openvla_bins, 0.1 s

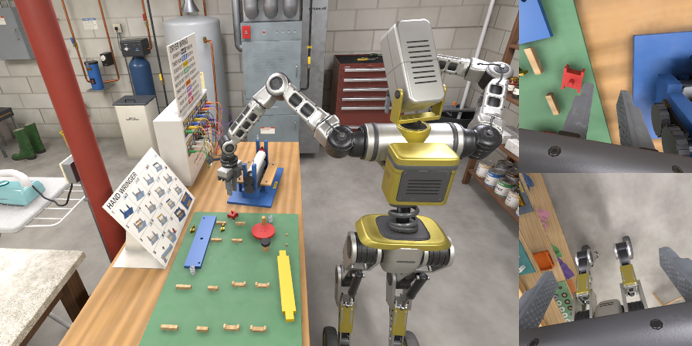R 598 -265 1344, 4 86 50, 100 1 -9, 110. L -113 71 1324, 4 86 51, 50 -46 74, 26. Base. Camera 833, -4 -86 -50

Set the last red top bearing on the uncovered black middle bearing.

128 128 128 128 128 128 255 128 142 123 128 130 129 61 128 128 128
